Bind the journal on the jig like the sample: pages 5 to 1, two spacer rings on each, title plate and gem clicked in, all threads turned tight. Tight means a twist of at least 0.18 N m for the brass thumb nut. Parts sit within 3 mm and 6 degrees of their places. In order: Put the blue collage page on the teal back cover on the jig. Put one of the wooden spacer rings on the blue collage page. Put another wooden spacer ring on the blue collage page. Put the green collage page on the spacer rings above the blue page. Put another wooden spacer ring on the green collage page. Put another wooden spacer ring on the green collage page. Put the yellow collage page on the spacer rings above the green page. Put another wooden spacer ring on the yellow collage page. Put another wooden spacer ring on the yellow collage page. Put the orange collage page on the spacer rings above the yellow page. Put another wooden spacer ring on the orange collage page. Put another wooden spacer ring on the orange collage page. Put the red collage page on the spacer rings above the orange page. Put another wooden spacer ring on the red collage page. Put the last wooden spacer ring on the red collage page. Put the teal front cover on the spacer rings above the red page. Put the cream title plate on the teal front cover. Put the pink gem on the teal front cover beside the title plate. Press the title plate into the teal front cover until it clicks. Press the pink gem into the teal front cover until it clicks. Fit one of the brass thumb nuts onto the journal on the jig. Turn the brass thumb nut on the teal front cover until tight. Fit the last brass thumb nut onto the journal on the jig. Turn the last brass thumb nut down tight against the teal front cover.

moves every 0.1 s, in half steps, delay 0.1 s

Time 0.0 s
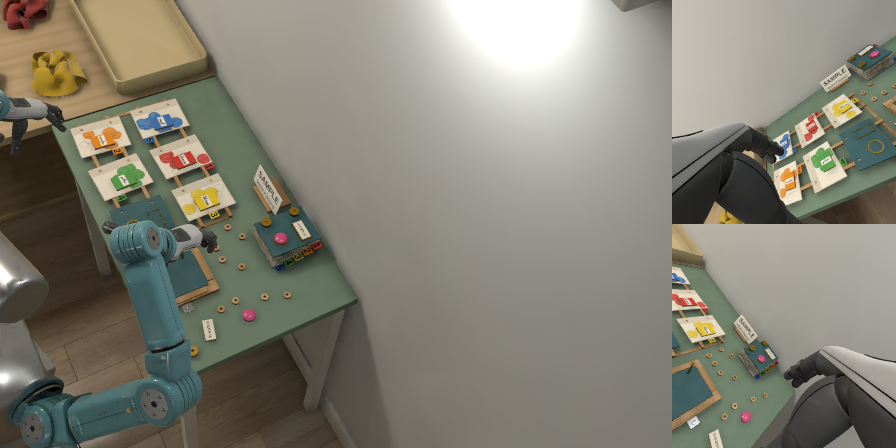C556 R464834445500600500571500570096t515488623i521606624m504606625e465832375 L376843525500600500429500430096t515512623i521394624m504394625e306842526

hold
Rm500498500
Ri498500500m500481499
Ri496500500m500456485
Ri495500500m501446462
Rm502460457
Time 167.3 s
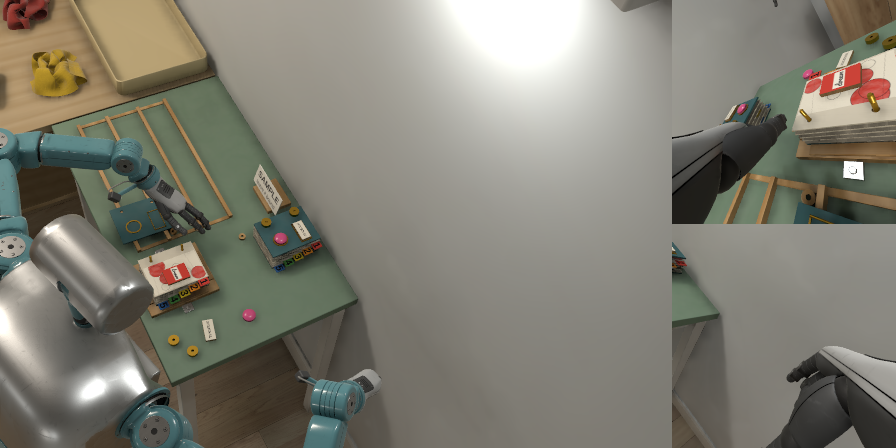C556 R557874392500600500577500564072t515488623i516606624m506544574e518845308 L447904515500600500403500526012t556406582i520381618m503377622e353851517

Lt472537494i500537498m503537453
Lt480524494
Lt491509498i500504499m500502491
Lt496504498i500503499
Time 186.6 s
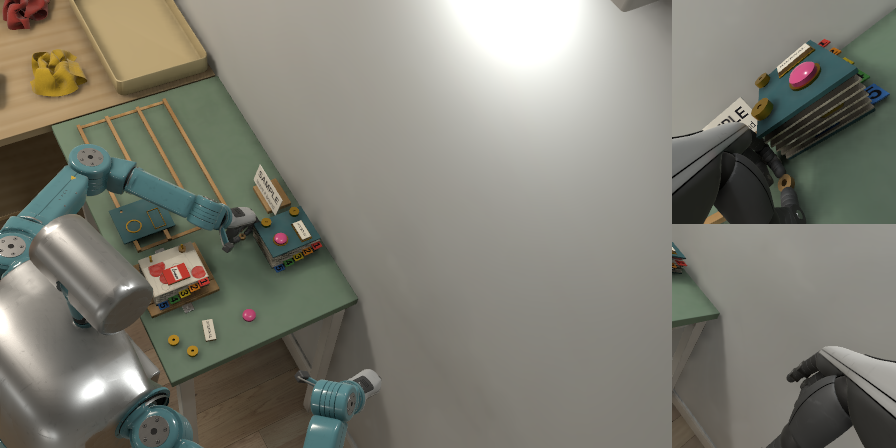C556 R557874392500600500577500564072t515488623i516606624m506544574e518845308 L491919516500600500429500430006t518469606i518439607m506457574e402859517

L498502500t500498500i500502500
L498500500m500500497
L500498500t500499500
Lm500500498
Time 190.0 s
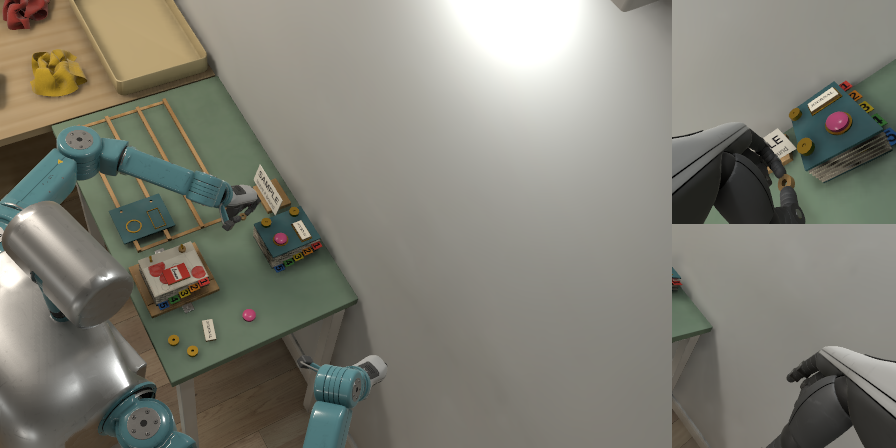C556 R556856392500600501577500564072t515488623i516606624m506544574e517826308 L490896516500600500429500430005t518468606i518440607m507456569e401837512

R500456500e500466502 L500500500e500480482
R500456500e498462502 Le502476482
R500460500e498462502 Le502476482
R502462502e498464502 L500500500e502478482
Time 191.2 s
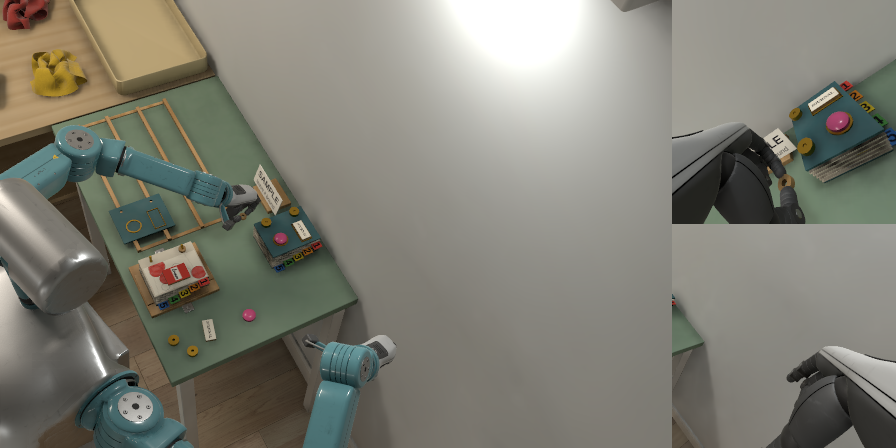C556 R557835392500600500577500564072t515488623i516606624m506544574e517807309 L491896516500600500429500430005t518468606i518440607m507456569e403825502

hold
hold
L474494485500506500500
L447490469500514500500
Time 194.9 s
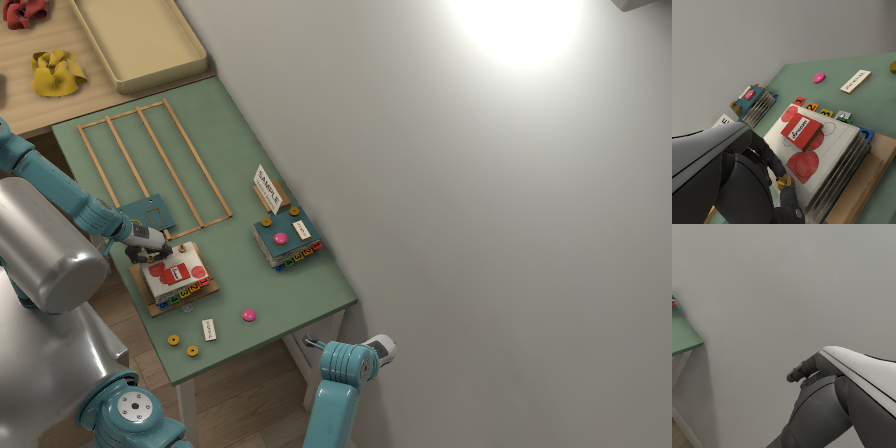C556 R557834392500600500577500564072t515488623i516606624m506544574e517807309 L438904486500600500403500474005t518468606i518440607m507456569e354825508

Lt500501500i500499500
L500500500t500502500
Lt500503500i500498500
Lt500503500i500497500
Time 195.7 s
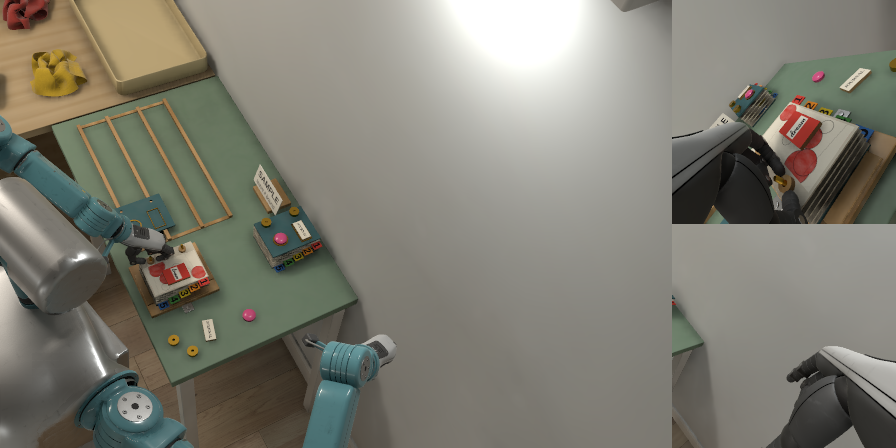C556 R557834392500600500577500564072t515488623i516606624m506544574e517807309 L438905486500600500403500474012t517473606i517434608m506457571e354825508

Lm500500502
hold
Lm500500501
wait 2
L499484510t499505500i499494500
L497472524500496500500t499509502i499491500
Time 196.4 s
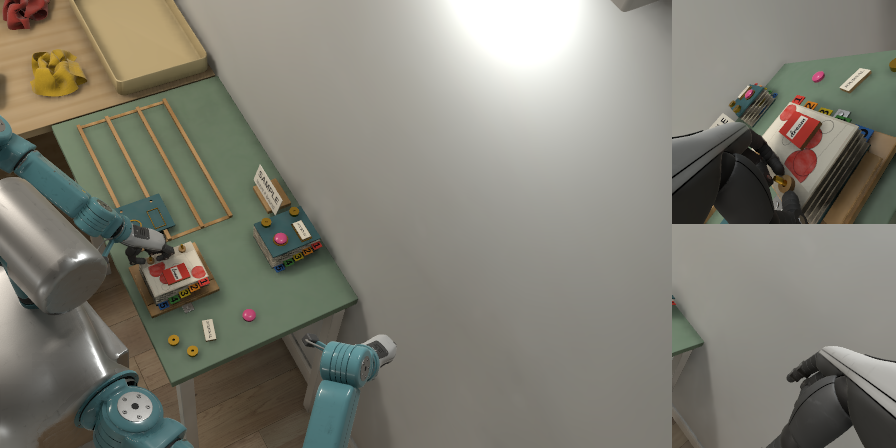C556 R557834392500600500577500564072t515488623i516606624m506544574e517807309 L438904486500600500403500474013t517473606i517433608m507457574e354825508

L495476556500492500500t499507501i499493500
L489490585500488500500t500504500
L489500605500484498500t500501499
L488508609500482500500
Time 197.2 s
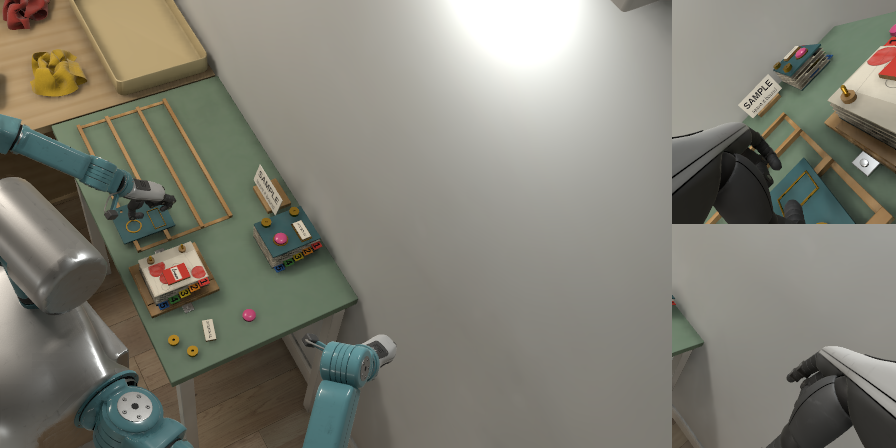C556 R557835392500600500577500564072t515488623i516606624m506544574e517807309 L434904522500600500410500457025t517481607i516425608m506457574e350818509

L495522536e510508501
hold
hold
hold
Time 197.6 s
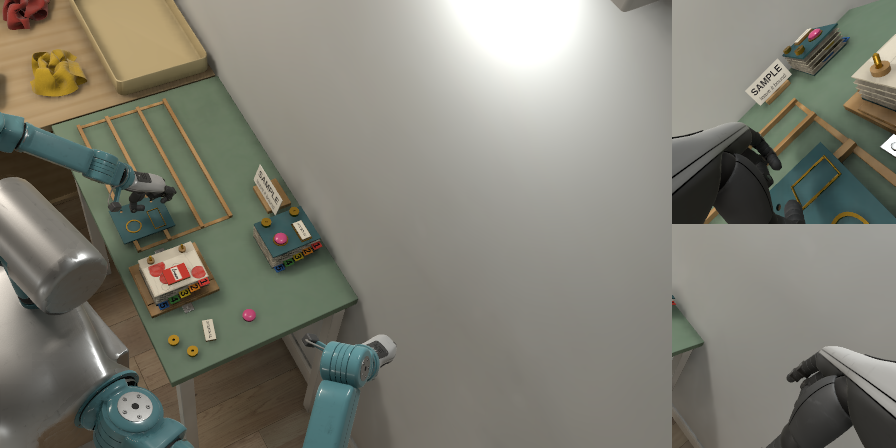C556 R557835392500600500577500564072t515488623i516606624m506544574e517807309 L433908529500600500411500454025t517481607i516425608m506457574e352819509

hold
L500512498500498500500
L502524496500496500500
L503528494500496500500
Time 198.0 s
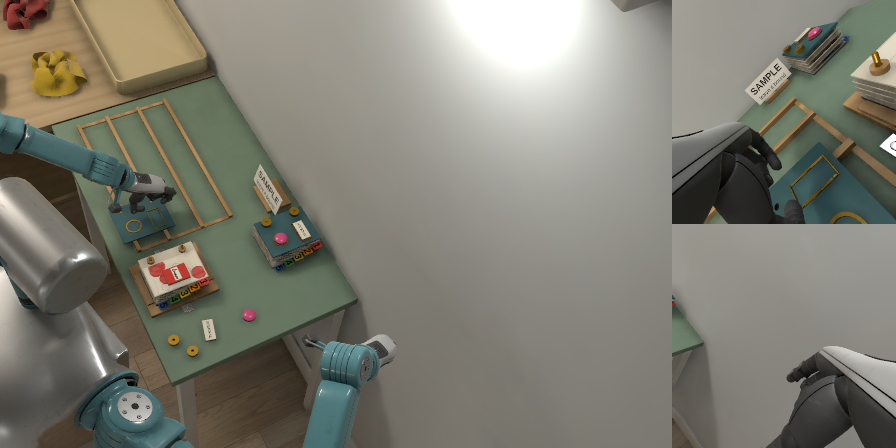C556 R557834392500600500577500564072t515488623i516606624m506544574e517807309 L433909528500600500412500453025t517481607i516425608m506457574e352820509

L502526496500496500500
L500522498
L500518500
L500510500
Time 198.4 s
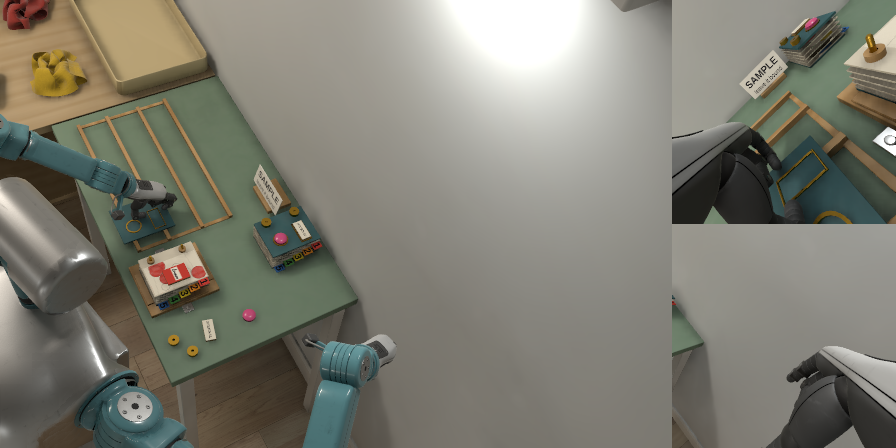C556 R557834392500600500577500564072t515488623i516606624m506544574e517807309 L434914528500600500413500451025t517481607i516425608m506457574e354823509

hold
hold
Lt500497500i500502501
Lt500495500i500505501
hold
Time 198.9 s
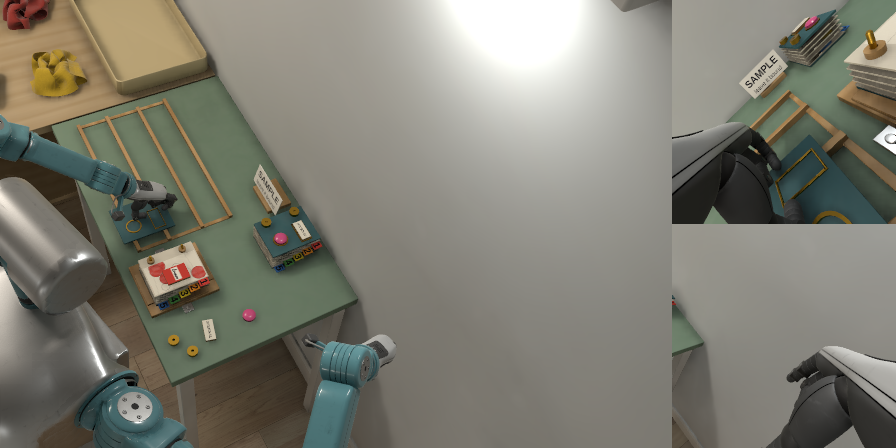C556 R557834392500600500577500564072t515488623i516606624m506544574e517807309 L434915528500600500413500451023t517480607i516426607m506457574e354824509

Li500505500
Li500505500
Lt500502500i501505500
Lt500503500i501505500
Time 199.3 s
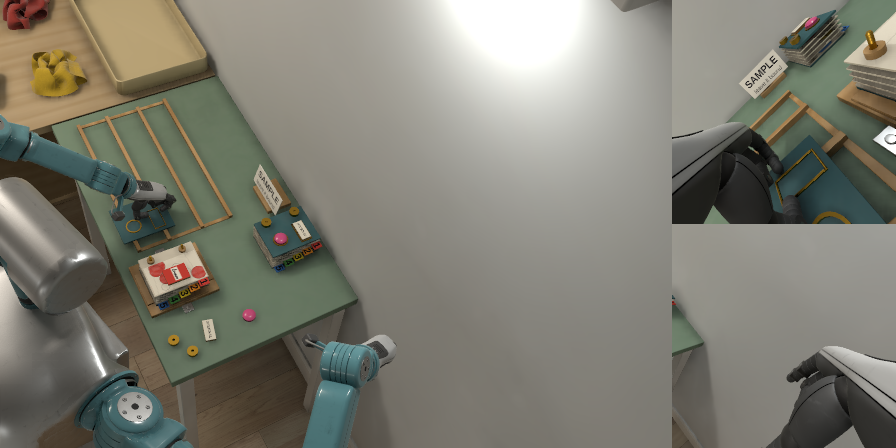C556 R557834392500600500577500564072t515488623i516606624m506544574e517807309 L434915528500600500413500451017t517476607i517433607m506457574e354824509

Li501505500
Li500504500
Lt500497499i500501499
Lt500493498i500503498m500500497
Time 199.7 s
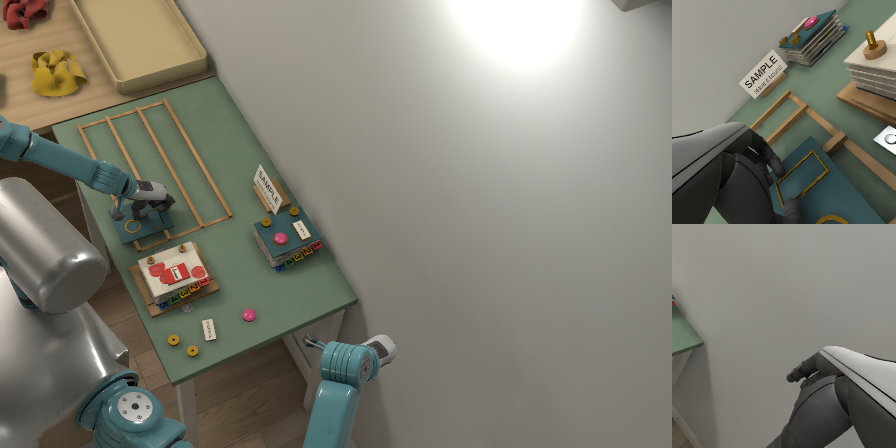C556 R557834392500600500577500564072t515488623i516606624m506544574e517807309 L434915528500600500413500451018t517479606i518437607m507457574e354824509

Lt501491498i501506497
Lm500500497
Lm500500497
Lm500500497
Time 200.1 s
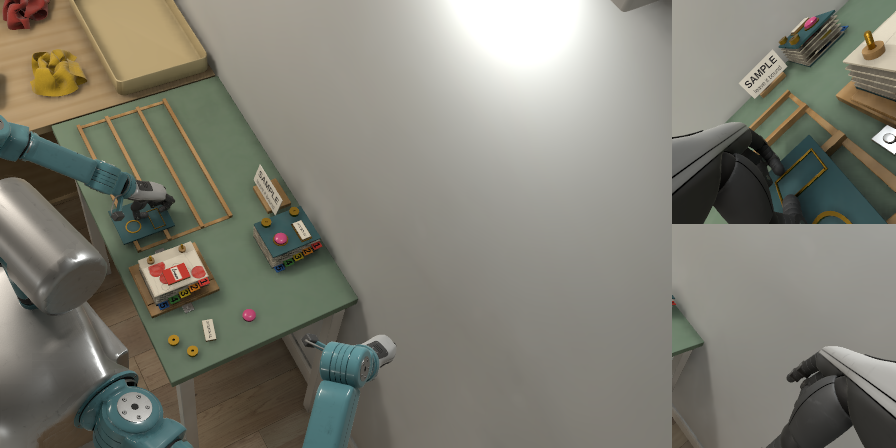C556 R557834392500600501577500564072t515488623i516606624m506544574e517807309 L434915527500600500413500451015t517476607i517434608m507457571e354824509

Lt500495497m500500497
hold
Lm500500497
L500500500
L500490500m500500497
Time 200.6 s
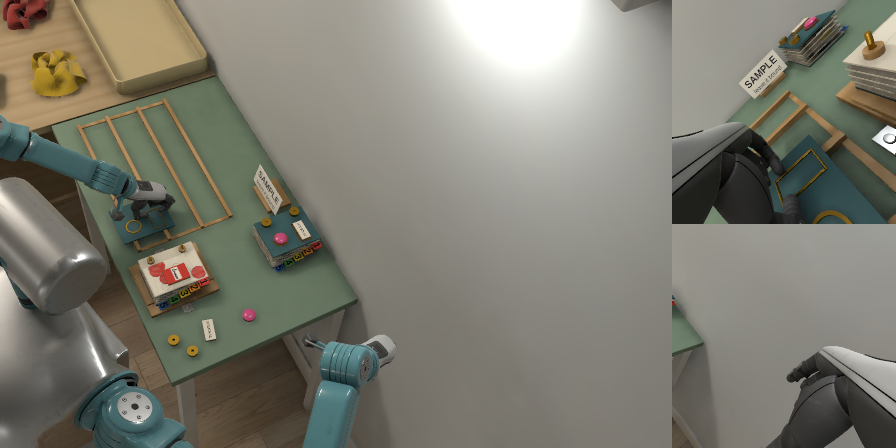C556 R557834392500600500577500564072t515488623i516606624m506544574e517807309 L434915527500600500413500451015t517476607i517434608m507456566e354824509

L502472498
L505450493
L513434477m500499499
L526430457e496472503
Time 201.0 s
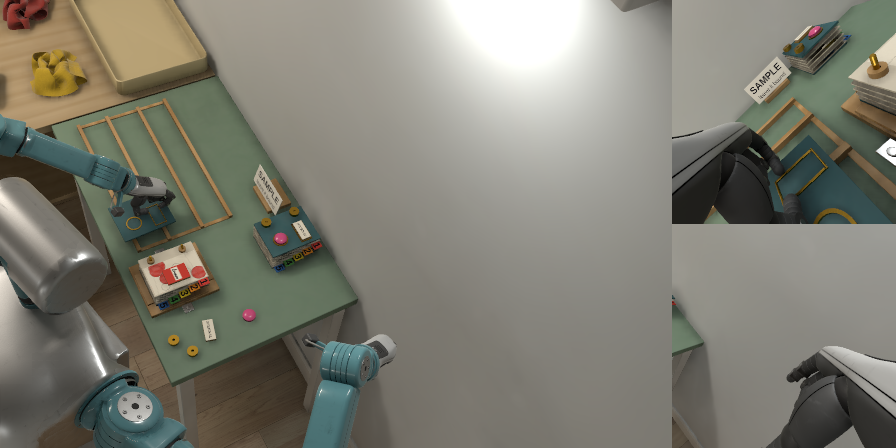C556 R557834392500600500577500564072t515488623i516606624m506544574e517807309 L434908526500600500413500451015t517475607i517434608m507456564e352821509

L538436438e509480505
L546448427e523490507
L549460419e533500508
L551470416e547508508
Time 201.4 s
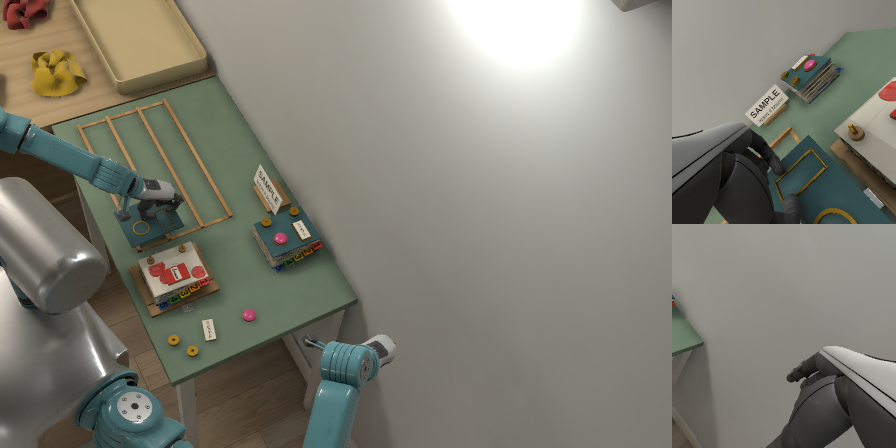C556 R557835392500600500577500564072t515488623i516606624m506544574e517807309 L442895513500600500413500451016t518475607i517434608m507455563e353817510

L551480414e558514505
L552486412e568518503
L549496418500502500500e571520499
L544506425e569524495
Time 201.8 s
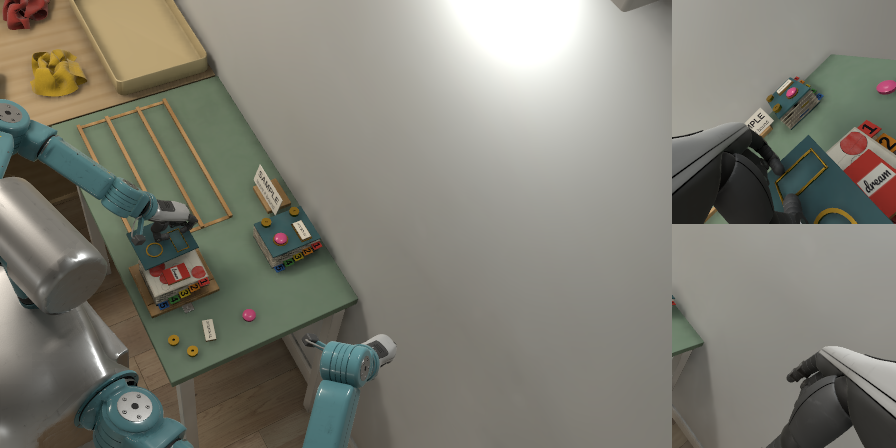C556 R557834392500600500577500564072t515488623i516606624m506544574e517807309 L453891495500600500413500451016t518475607i517434608m507455563e365820511

L533516448e553524493
L516522472
L505520493
hold
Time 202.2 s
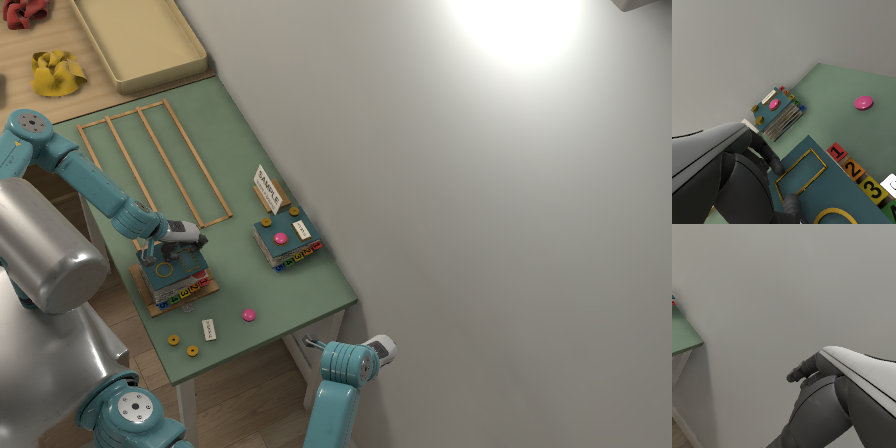C556 R557835392500600500577500564072t515488623i516606624m506544574e517807309 L458895486500600500412500452016t518475607i517434608m507455563e376825510

L500502500
hold
hold
L500500500498502500500t498495497
L500502502496504498500
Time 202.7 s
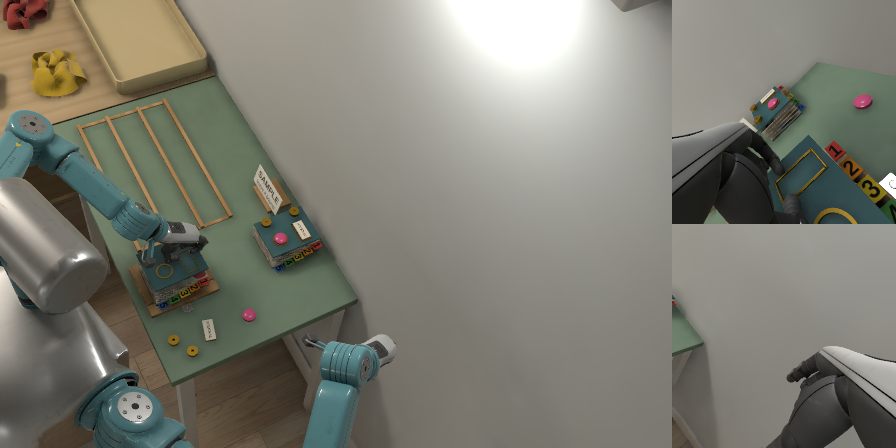C556 R557834392500600500577500564072t515488623i516606624m506544574e517807309 L459895486500600500412500452016t518475607i517434608m507455563e376825510

L500504502496506498500
L500504502496506499500
L500506500
L500508500
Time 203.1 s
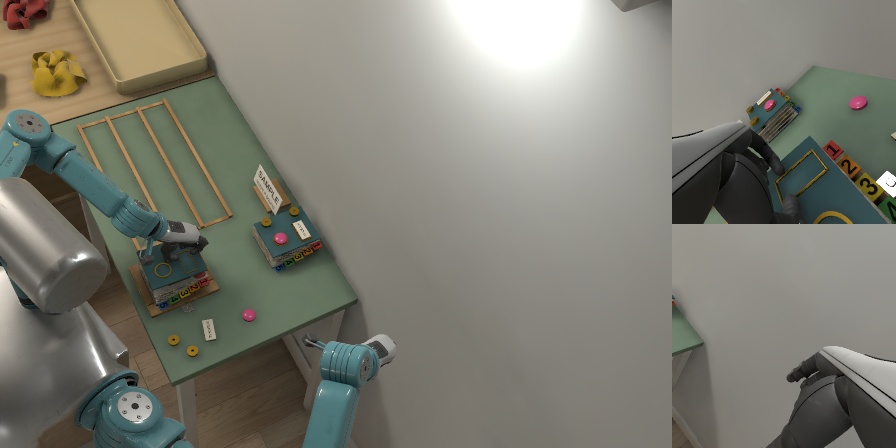C556 R557834392500600500577500564072t515488623i516606624m506544574e517807309 L459896486501600497411500455016t517475608i517434608m507455563e374825510

L500512498
L500510500
L500506500
hold
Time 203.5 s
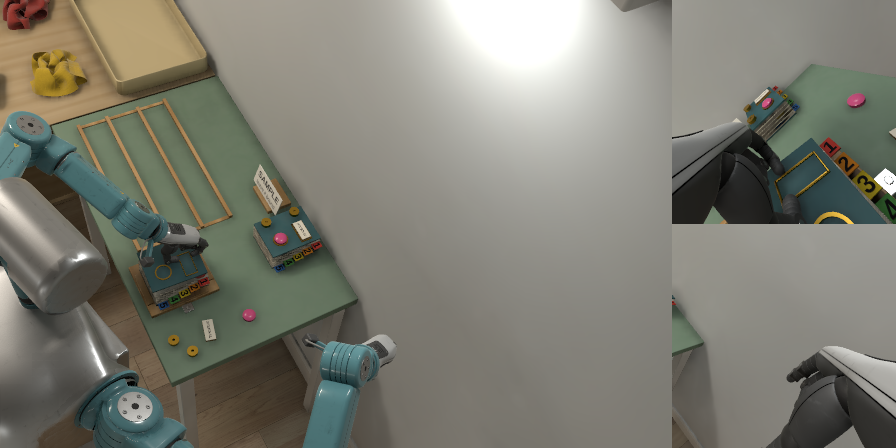C556 R557834392500600500577500564072t515488623i516606624m506544574e517807309 L459898486501600497410500456016t516475607i517434608m507455563e375826509

hold
hold
L500490500
L502482498
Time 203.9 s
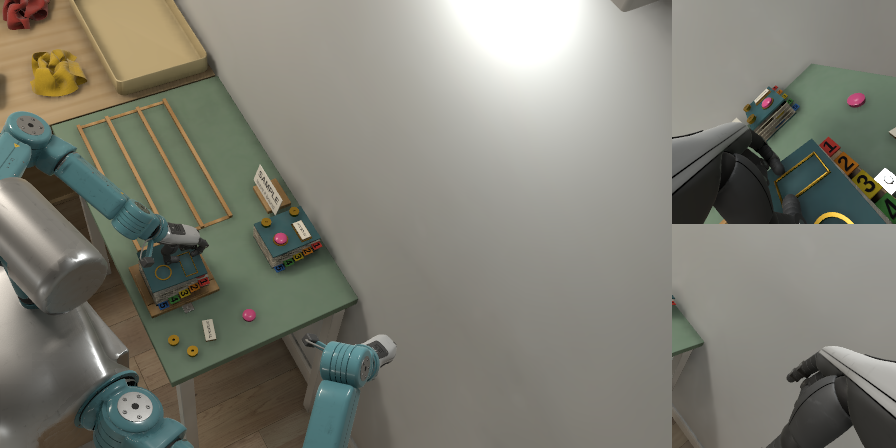C556 R557834392500600500577500564072t515488623i516606624m506544574e517807309 L459898486501600497410500455016t516475608i517434608m507455563e375826509

L513476490496500498500
L525476479491498495500
L536482468487496494500e527500497
L539490467485494494500e533504494
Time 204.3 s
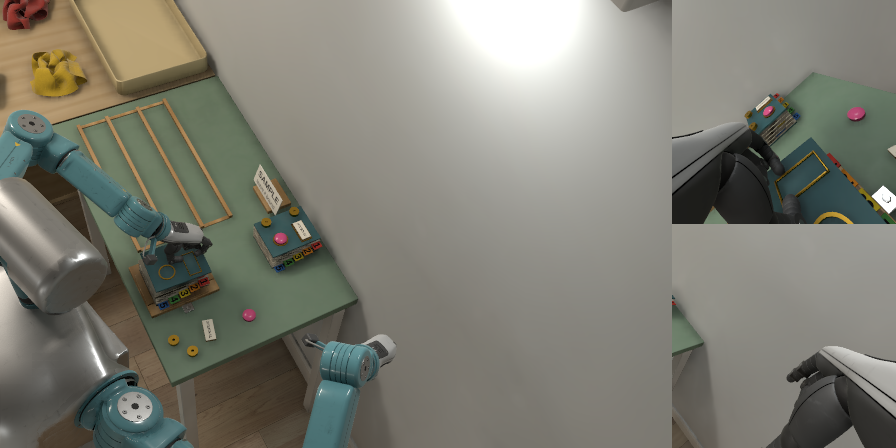C556 R557834392500600500577500564072t515488623i516606624m506544574e517807309 L462893483503600493411500455016t516475608i517434608m507455563e376825510

L527504475489496495500
L511514489
L502512498
hold
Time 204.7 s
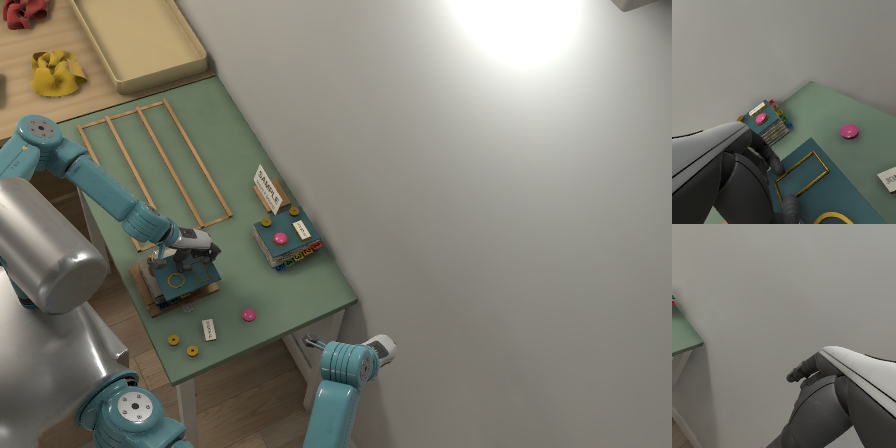C556 R557834392500600500577500564072t515488623i516606624m506544574e517807309 L467894478506599487412499453016t516475608i517434608m507455563e380827508

hold
hold
L484502512502500502500
L471504524504500502500
L468504528504500502500
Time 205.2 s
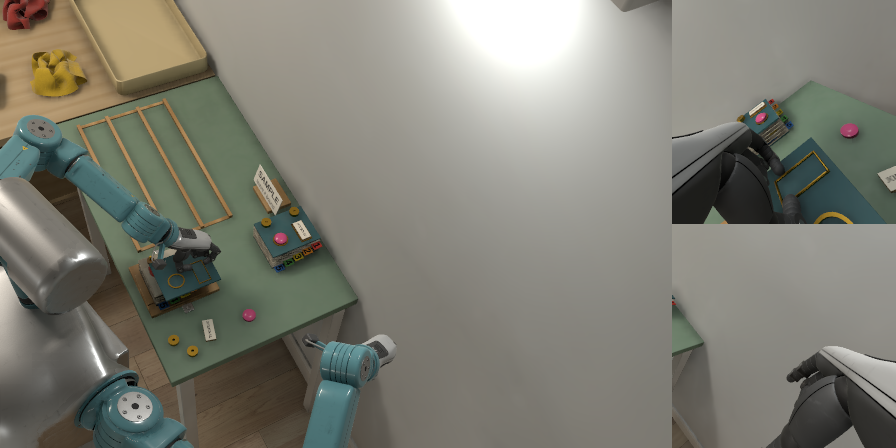C556 R557835392500600500577500564072t515488623i516606624m506544574e517807309 L466895479506599487412499453016t516475608i517434608m507455563e380827509

L473504525504500502500
L479504520
L482504516502500502500
L489504509
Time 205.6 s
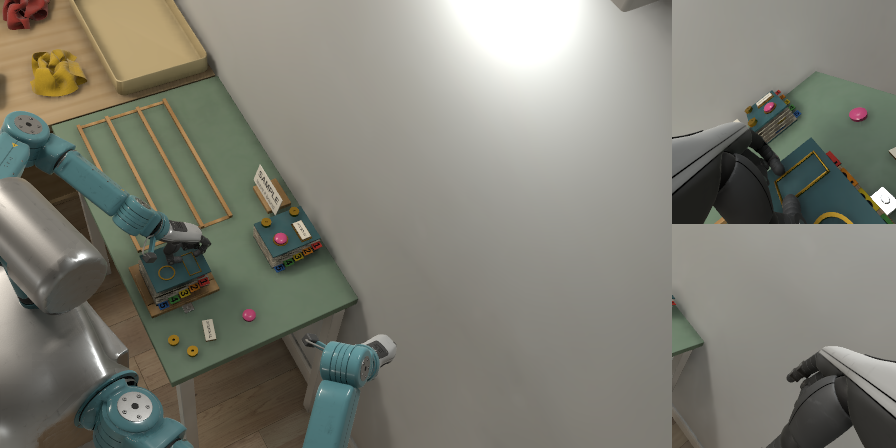C556 R557834392500600500577500564072t515488623i516606624m506544574e517807309 L460896484505599490412499452016t516475608i517434608m507455563e373826509

L496504503
L500506500
L500506500
L500506500
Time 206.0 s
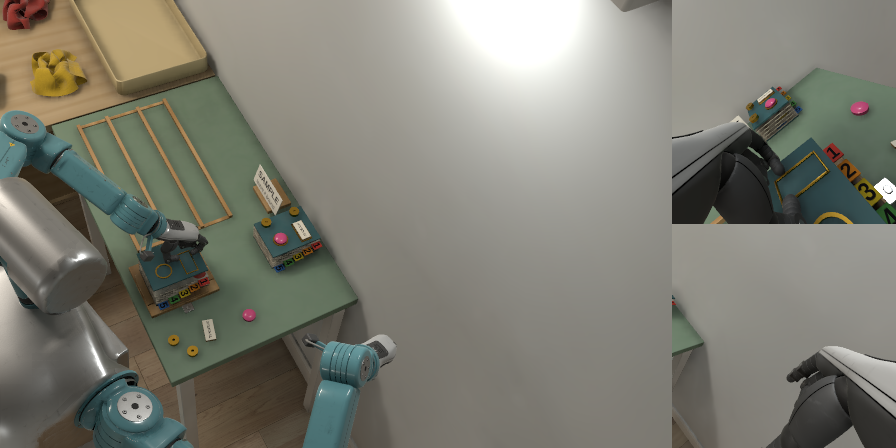C556 R557834392500600500577500564072t515488623i516606624m506544574e517807309 L459897486504599490412499453016t516475608i517434608m507455563e372826510

L500508500
hold
hold
hold
